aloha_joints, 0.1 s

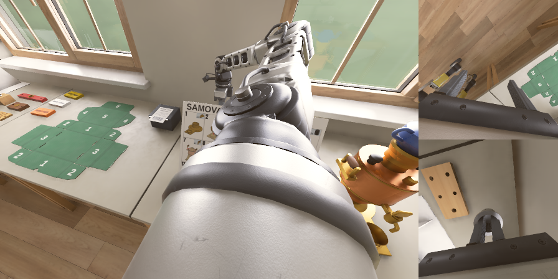R joints 59 101 -90 67 -72 65 -41, 210 -700 99, 0 -1 -100, 3 -100 1, 14. L joints 105 12 -92 64 -78 97 91, 524 47 305, 0 0 -100, 62 -78 0, 90. Torso joints 398. Base. Head -72 45. Camera 66 -77 524, 22 -67 -71, -95 -32 0
[1.824, 0.205, -1.608, 1.120, -1.353, 1.691, 1.595, 0.82, 1.030, 1.771, -1.565, 1.167, -1.250, 1.133, -0.707, 0.12, 0.398, 0.000, 0.000, 0.000, -1.250, 0.783]

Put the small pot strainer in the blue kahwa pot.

[1.825, 0.205, -1.608, 1.120, -1.353, 1.692, 1.595, 0.82, 1.066, 1.913, -1.470, 1.383, -1.329, 1.234, -0.594, 0.22, 0.398, 0.000, 0.000, 0.000, -1.250, 0.783]
